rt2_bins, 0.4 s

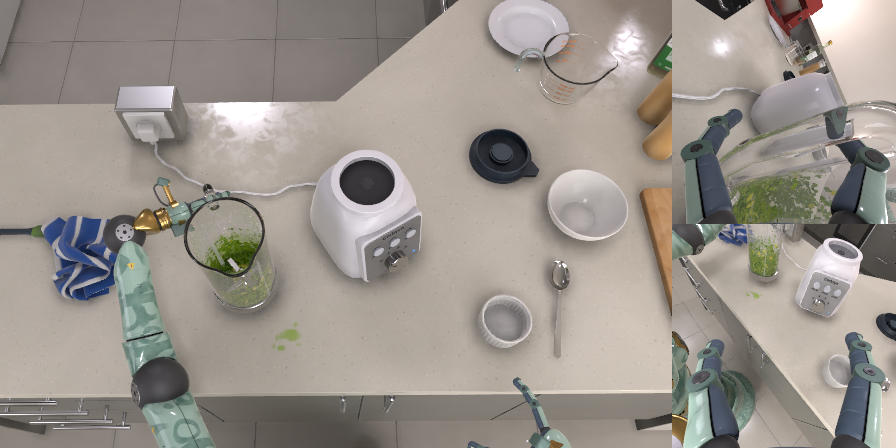R 206 -170 283, 64 58 -50, 75 -62 24, 83, tips 0 -50 96, 0 49 97. L 595 238 157, 52 -84 -18, -41 -43 81, 59, tips 0 35 96, 0 -35 97. Camera 114 29 1041, 43 0 -90, -1 -100 -1

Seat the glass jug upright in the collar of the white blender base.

0 128 128 128 128 128 128 0 128 128 128 128 128 128 137 112 128 128 128 128 71 128 128 128 128 128 128
